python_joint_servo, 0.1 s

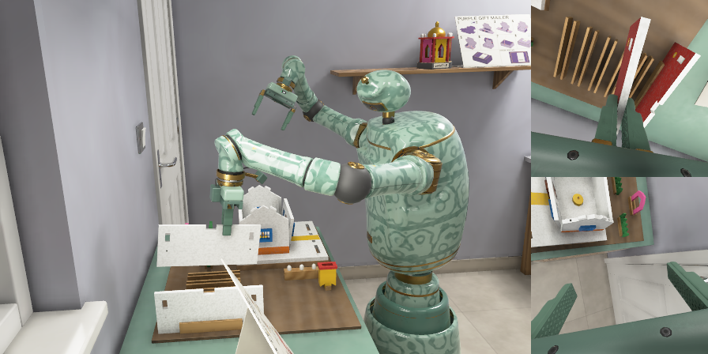R joints 121 59 -59 113 -118 122 99, 467 -242 1201, 47 29 -83, 86 8 51, 110. L joints 112 45 -84 70 130 -121 -102, 626 347 1024, 13 0 -99, -20 98 -2, 7. Torso joints 238. Base. Camera 592 1470 1479, -6 -96 -28, -100 7 -3
right.servo_j([2.116, 1.036, -1.034, 1.970, -2.056, 2.124, 1.730])
right.gripper.move(0.110)
left.servo_j([1.951, 0.780, -1.461, 1.217, 2.269, -2.111, -1.781])
left.gripper.move(0.007)
torso.move(0.238)
base.move(0.000, 0.000, 0.000)

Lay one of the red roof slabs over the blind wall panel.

left.servo_j([2.011, 0.777, -1.476, 1.385, 2.227, -2.031, -1.486])
